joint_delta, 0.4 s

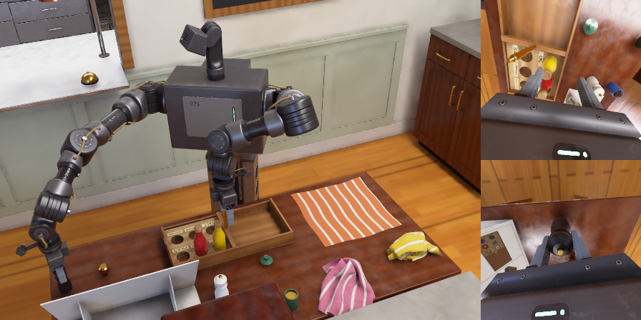R joints 94 20 -129 36 -69 32 -19, 677 -396 87, 0 0 -100, -77 -64 0, 39. L joints 116 14 -112 117 -65 16 -48, 444 103 196, 0 0 -100, 86 51 0, 66. Torso joints 764. Base. Camera 1634 423 1272, -80 -18 -57, -19 98 -4

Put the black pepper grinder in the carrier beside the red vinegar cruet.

R559512509539450500496496 L493533502501483497649500 B500500500
